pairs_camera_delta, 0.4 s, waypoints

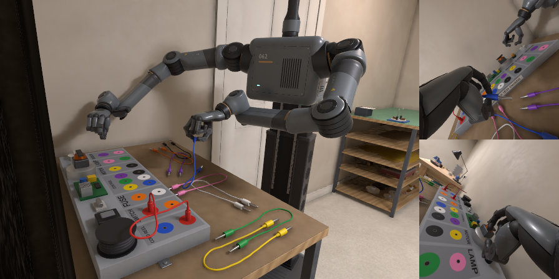R -406 -4 941, 3 97 -24, 8 -24 -97, 9, tips 17 28 108, 26 64 109, 6 44 75, -13 40 67. L -56 3 911, -36 93 2, 80 29 53, 0, tips 15 -33 108, 25 -55 109, 6 -45 63, -14 -43 56. Base. Camera 408, 4 -96 -28

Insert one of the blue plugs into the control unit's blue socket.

R: position x=+0 y=+0 z=+0 thumb thumb_x=+0 thumb_y=+0 thumb_z=-1 index index_x=+0 index_y=+0 index_z=+0 middle middle_x=+0 middle_y=+0 middle_z=+0 ring ring_x=+0 ring_y=+0 ring_z=+0 | L: position x=-51 y=+0 z=-55 rotation rx=-19.4 ry=+7.7 rz=+4.6 grip=-1 thumb thumb_x=+3 thumb_y=-10 thumb_z=-4 index index_x=-1 index_y=+9 index_z=-5 middle middle_x=+0 middle_y=+0 middle_z=+0 ring ring_x=+0 ring_y=+1 ring_z=+1 | base forward=+0 left=+0 turn_left=+0.0
